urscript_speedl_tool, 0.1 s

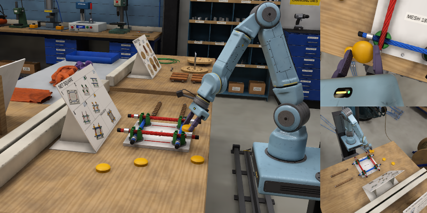R 124 506 1336, -53 84 -15, -28 0 96, 51. Camera 616, 1 31 95, 100 -4 0

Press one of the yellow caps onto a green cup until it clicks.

speedl(in_tool([-0.041, 0.120, -0.027, 0.00, 0.00, 0.00]), a=5)
rq_move(105)
